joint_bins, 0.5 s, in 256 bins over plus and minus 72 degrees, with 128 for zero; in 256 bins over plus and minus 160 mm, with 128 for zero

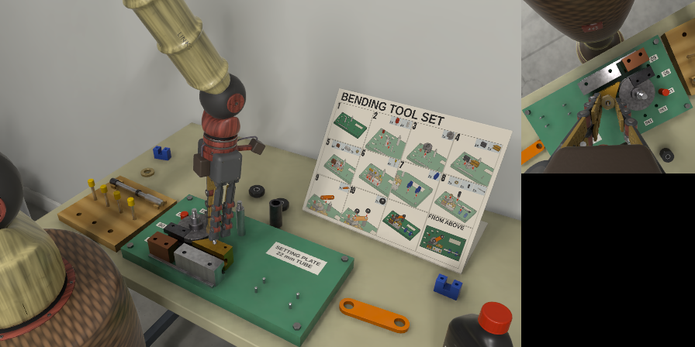R joints 0 -4 51 103 2 38 -173, 412 5 121, -14 2 -99, 16 99 0, 27. Torso joints 277. Base. Camera -3 -655 754, 53 65 -55, 76 -65 -3

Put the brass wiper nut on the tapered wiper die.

128 129 129 128 128 127 128 1 128 128 128 128
